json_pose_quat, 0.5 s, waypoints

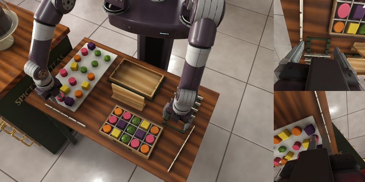R 516 -359 109, -1 0 -100, 92 -40 -1, 20. L 495 199 106, 0 -1 -100, -36 -93 1, 94. Base. Camera 884 115 939, -51 -12 -85, -23 97 0
{"right": {"position": [0.516, -0.359, 0.109], "rotation": [0.005, -0.837, -0.548, 0.004], "gripper": 0.020}, "left": {"position": [0.495, 0.199, 0.106], "rotation": [0.003, 0.983, -0.183, 0.001], "gripper": 0.094}, "base": [0.000, 0.000, 0.000]}

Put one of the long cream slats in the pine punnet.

{"right": {"position": [0.551, -0.341, 0.041], "rotation": [-0.001, -0.795, -0.606, -0.001]}}
